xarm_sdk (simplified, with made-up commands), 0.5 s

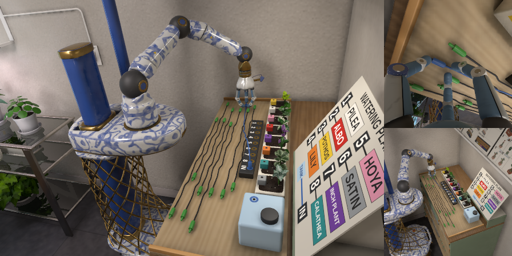R 448 373 38, 2 -3 -100, 7 -100 3, 35, tips 0 -45 147, 14 8 147, -14 8 147. Base. Camera 622 -910 661, -31 81 -50, 95 29 -11
arm.set_servo_cartesian([448.2, 373.2, 37.5, 178.0, -0.9, 4.3])
arm.set_gripper_position(211)
arm.move_thumb(0.0, -45.3, 146.7)
arm.move_index(13.9, 8.0, 146.6)
arm.move_middle(-13.5, 7.6, 146.5)
base.move(0.0, 0.0, 0.0)

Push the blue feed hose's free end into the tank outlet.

arm.set_servo_cartesian([448.3, 373.4, 32.2, 178.1, -0.9, 4.3])
arm.set_gripper_position(201)
arm.move_thumb(0.0, -44.4, 146.7)
arm.move_index(12.7, 7.7, 146.4)
arm.move_middle(-13.3, 7.4, 146.4)
base.move(0.1, 0.0, 0.0)
